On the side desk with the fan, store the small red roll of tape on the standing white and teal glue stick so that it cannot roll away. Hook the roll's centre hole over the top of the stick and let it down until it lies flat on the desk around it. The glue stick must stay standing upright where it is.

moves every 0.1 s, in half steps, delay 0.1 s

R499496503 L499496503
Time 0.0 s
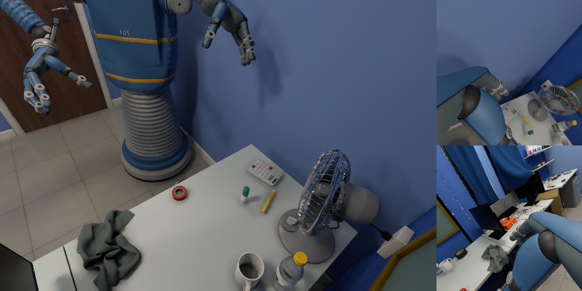C543 R363626440575556464458496409154t526483696i537667699m507668700r478668694e259516525 L516581459502562422409469473153t526517696i537333699m507332700r478331694e421466565

Li499500500m500503500
Li496500500m500531498r500517502
Li493500499m501569477r500566490
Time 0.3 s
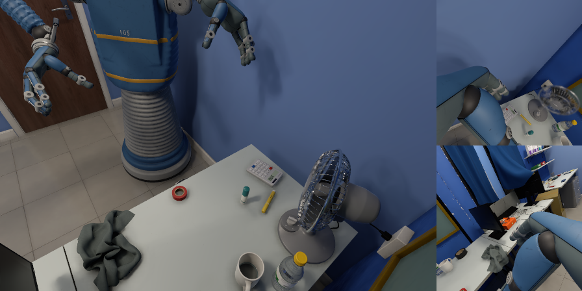C543 R363626440575556464458496409154t526483696i537667699m507668700r478668694e258516525 L516581459502563422409469473153t526517696i537333698m507333700r478331694e421466566

R501498502 Li492500499m503583440r502592454
Li494499499m503557435r504574417
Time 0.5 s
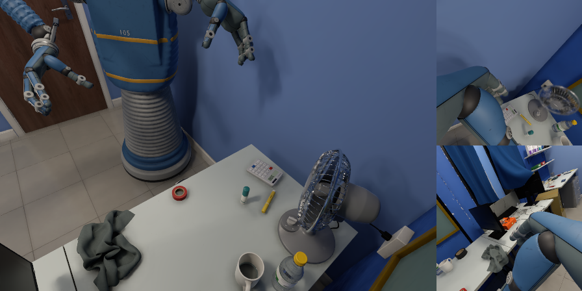C543 R363626440575556464458496409154t526483696i537667699m507668700r478668694e258516525 L516581459502563422409469473129t526517696i531334698m508391684r478384689e421466566

L501498504m502522456r504531430
Li499500500m501505484
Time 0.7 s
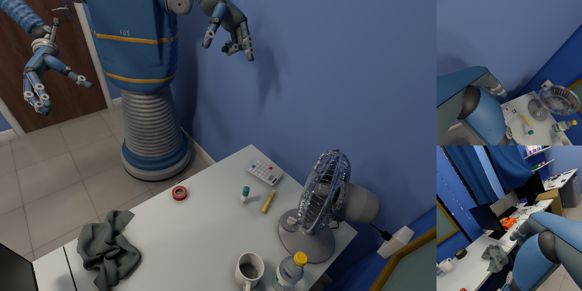C543 R363626440575556464458496409154t526483696i537667699m507668700r478668694e259516525 L516581459502563422409469473111t526518696i527332697m510428634r481435625e421466566

Lm501502490r500500491
Lt500499500i500501500m500500493
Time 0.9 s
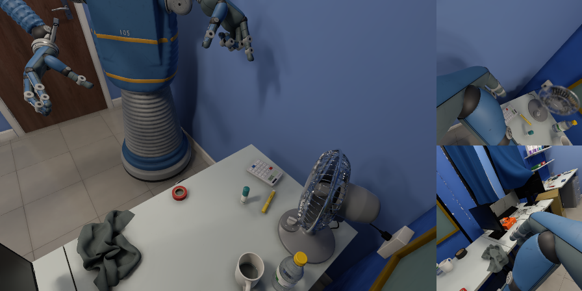C543 R363626440575556464458496409154t526483696i537667699m507668700r478668694e259516525 L516581459502563422409469473110t527518696i527332697m510430627r482435609e421466566

L497508497t500491502i500509503
L492522488501504497500t500485502i500513502m500500499
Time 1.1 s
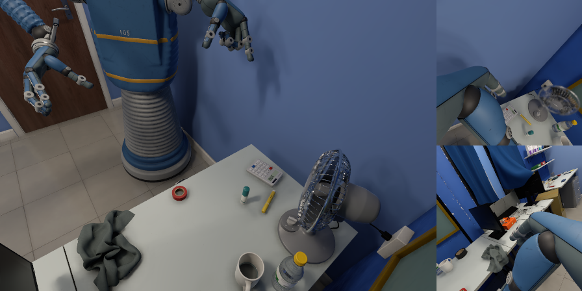C543 R363626440575556464458496409154t526483696i537667699m507668700r478668694e259516525 L516581459502563422409469473109t527517696i527334698m510430620r482436607e421467565

L482550473503506497500t500487501i500517501
L474576458506510494500i500511500
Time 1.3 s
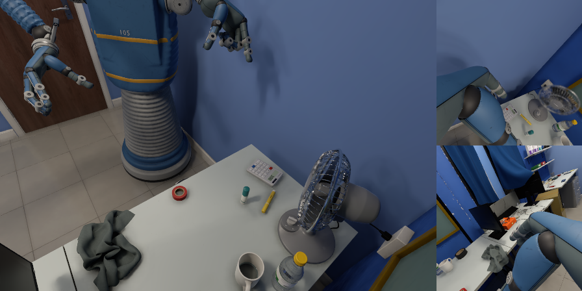C543 R363626440574556464458496409154t526483696i537667699m507668700r478668694e259516525 L516582458502563422409469473098t526510698i527342700m510430620r482436607e421467564

L469598448508514493500i500511500
L464610441511518490500i500512500
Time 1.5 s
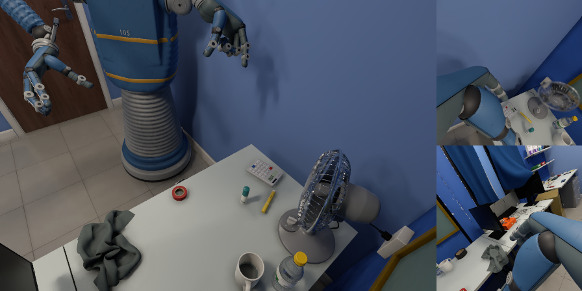C543 R363626440574556463458496409154t526483696i537667699m507668700r478668694e259516525 L514588455500564423408471475085t527502700i527352700m511430620r482436607e420469557

L461616439513520489500t500496498i500510500
L461618438513522489500t500489500
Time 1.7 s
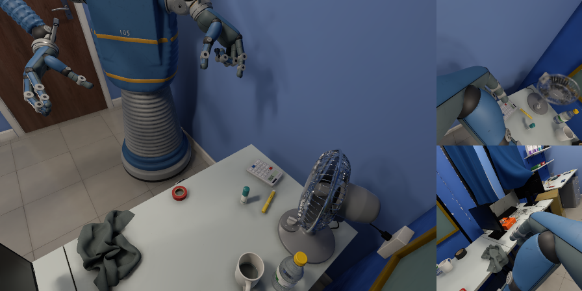C543 R363626440574556463458496409154t526483696i537667699m507668700r478668694e259516525 L510600449497567426405475481079t527502698i527362700m511430620r482436607e417477541

L461618438515522488500t500488500e459604374
L460616436514524486500t500499500i500501500e465606383
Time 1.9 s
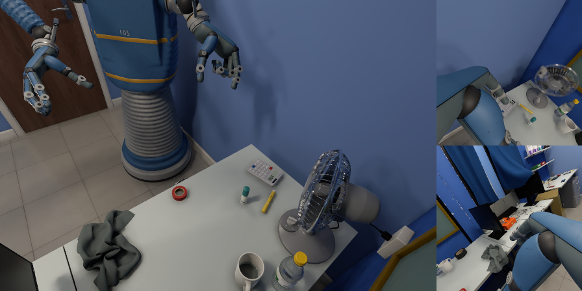C543 R363626440574556463458496409154t526483696i537667699m507668700r478668694e259516525 L507610443495570429403478486070t527494698i527364700m511430620r482436607e414484531

L459616434514524486500t500495501i500508500m500500497r500500497e472604393
L459616432514526486500t500496500i499500500m500499500r500500499e490596402
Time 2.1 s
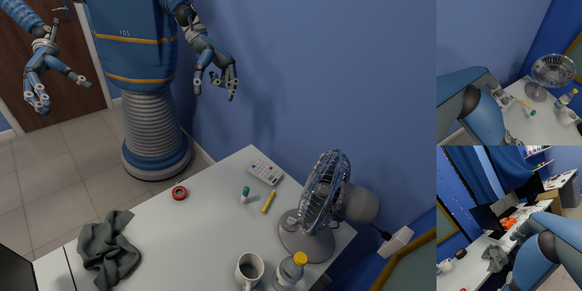C543 R363626440574556463458496409154t526483696i537667699m507668700r478668694e259516525 L503621438493573432402483492068t527492698i527365700m511430620r482436607e412493522

L459618432514524486500t500496500m500500501r500500501e500592411
L458616430516526486500t500498500i500496500e506592415
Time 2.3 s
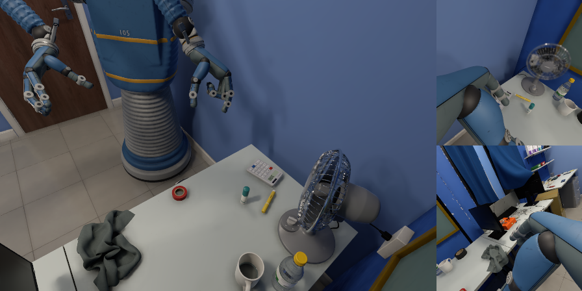C543 R363626440574556463458496409154t526483696i537667699m507668700r478668694e259516525 L500631432490576436401486499063t527488698i526367700m511430619r482436605e412500515

L458616430514524486500t500496500i501506500m500500499r500500499e506592421
L455614429514524486500t500489500i501514500m500501495r500500495e507596425
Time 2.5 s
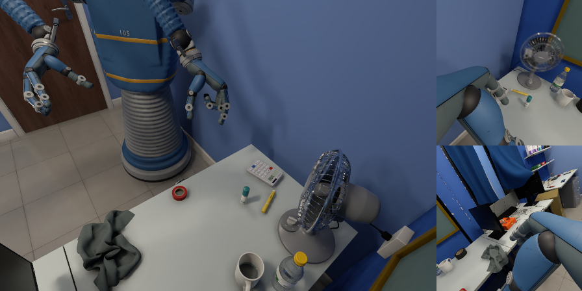C543 R363626440574556463458496409154t526483696i537667699m507668700r478668694e259516525 L496641427489580441401490506063t527487698i526365700m511430620r482436607e413506509

L455614429512522487500t500498500i500501500m500500499r500499500e499602432
L455612427512522487500t499503500i499492500m500500502r500500502
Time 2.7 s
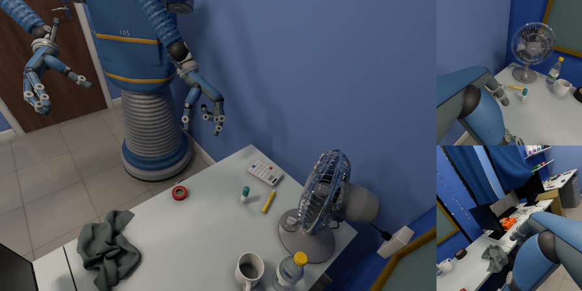C543 R363626440574556463458496409154t526483696i537667699m507668700r478668694e259516525 L493649422488582444401493511055t527483698i527372700m511430618r482435604e413510506

L452610426510520488500
L451608422511518490500
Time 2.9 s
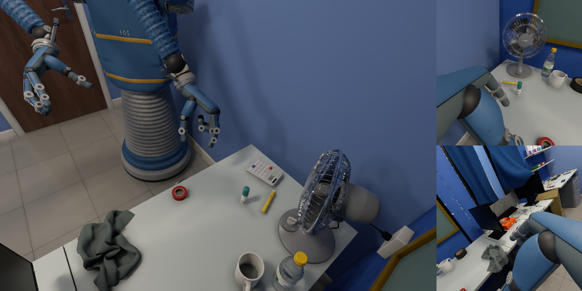C543 R363626440574556463458496409154t526483696i537667699m507668700r478668694e259516525 L489661415487585449402496518059t526484698i526367700m511430619r482435606e412522499

L452602424507516491500
L453594428504510494500
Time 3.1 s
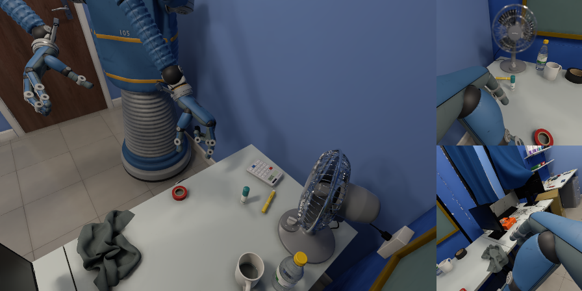C543 R363626440574556463458496409154t526483696i537667699m507668700r478668694e259516525 L486668410487587452403498522061t526485698i526365700m511430619r482435606e411527497

L461576439501506496500
L467556455
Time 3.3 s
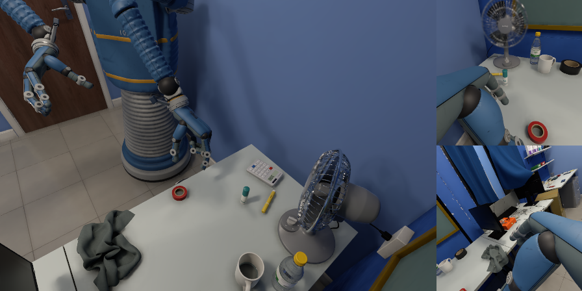C543 R363626440574556463458496409154t526483696i537667699m507668700r478668694e259516525 L481679402487588455404499527062t526485698i526365700m511430620r482435606e408541493

L480532473
L489512487
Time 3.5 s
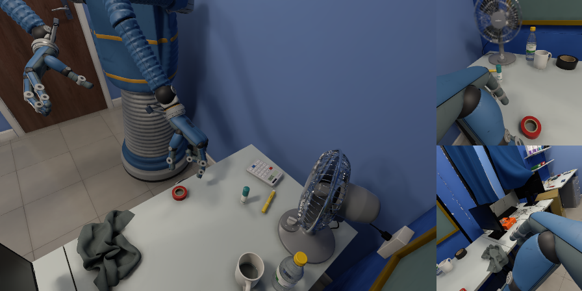C543 R363626440574556463458496409154t526483696i537667699m507668700r478668694e259516525 L478684398487589456404499527062t526485698i526365700m511430620r482435606e407546493

hold
hold
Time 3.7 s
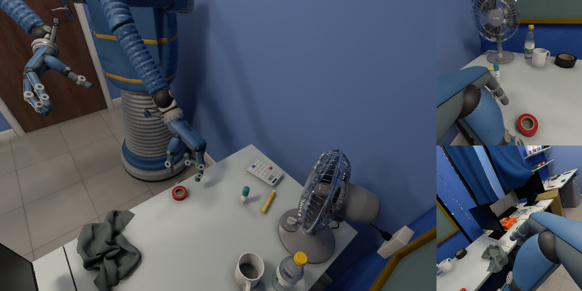C543 R363626440574556464458496409154t526483696i537667699m507668700r478668694e259516525 L478686397487588455404500527062t526485698i526365700m511430620r482435606e406547493

hold
hold
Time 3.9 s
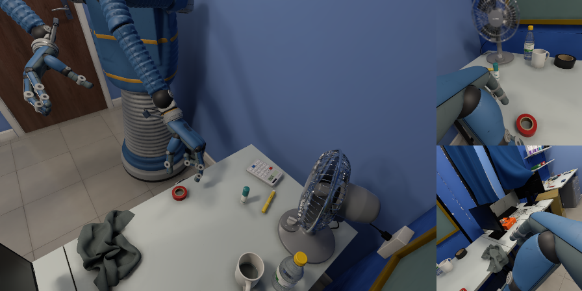C543 R363626440575556464458496409154t526483696i537667699m507668700r478668694e258516525 L477685397487588455404500527062t526485698i526365700m511430620r482435606e405547493

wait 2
L503492503
hold
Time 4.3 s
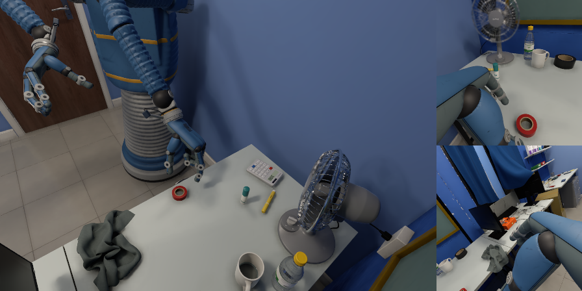C543 R363626440575556464458496409154t526483696i537667699m507668700r478668694e258516525 L477685397487588455404500527062t526485698i526365700m511430620r482435606e405548493

L503492503
hold
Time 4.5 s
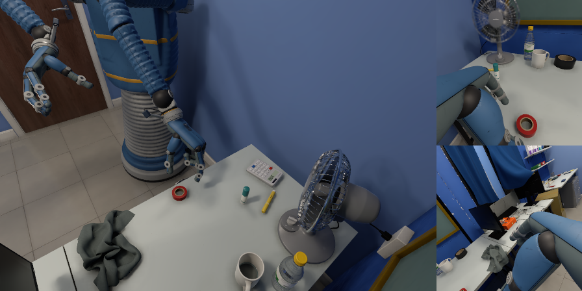C543 R363626440575556464458496409154t526483696i537667699m507668700r478668694e258516525 L478685397487588455404500527062t526485698i526365700m511430620r482435606e405547493

hold
L497506492t500495500i500504500
L494516479e505536490
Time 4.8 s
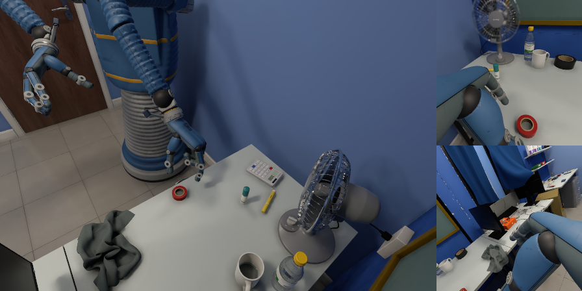C543 R363626440575556464458496409154t526483696i537667699m507668700r478668694e258516525 L478685397487588455404500527061t526485698i526365700m511430620r482435606e405547493

L489530464i500504500e507556485
L488540455t500497500i500504500e503570486
